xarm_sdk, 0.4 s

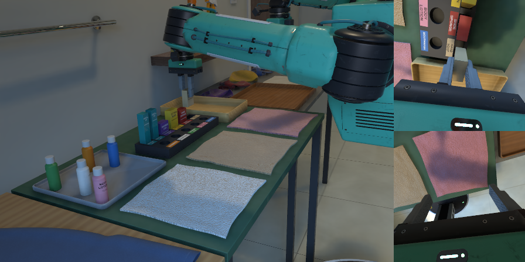R 431 -256 989, 0 0 -100, 0 -100 0, 110. L 697 -77 870, 0 0 -100, 99 11 0, 22. Base. Camera -68 942 1173, 55 -77 -33, -82 -57 -6
right.set_servo_cartesian([431.1, -256.2, 988.6, -180.0, 0.1, 0.0])
right.set_gripper_position(850)
left.set_servo_cartesian([697.4, -76.8, 869.7, -179.9, -0.2, 96.1])
left.set_gripper_position(167)
base.move(0.0, 0.0, 0.0)

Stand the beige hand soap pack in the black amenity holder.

right.set_servo_cartesian([430.8, -256.7, 988.6, -180.0, 0.1, 0.0])
left.set_servo_cartesian([696.9, -77.7, 842.0, -179.9, 0.0, 96.1])
left.set_gripper_position(138)
base.move(0.1, -0.2, 0.0)
